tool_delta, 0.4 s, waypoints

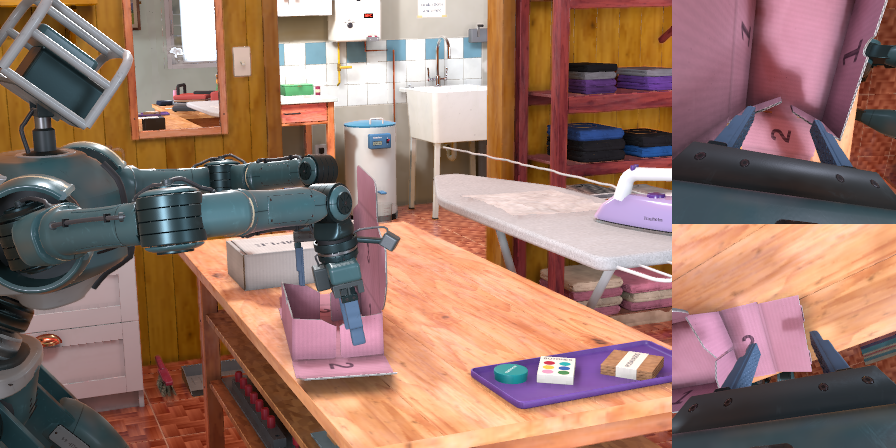R 16 483 1506, 17 98 4, 13 2 -99, 70. L -34 491 1856, 3 98 -19, -100 2 -8, 78. Base. Camera 577, -1 20 98, 100 3 0

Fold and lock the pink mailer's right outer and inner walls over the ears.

R504584531500484500500 L493501516498498499501 B500500500
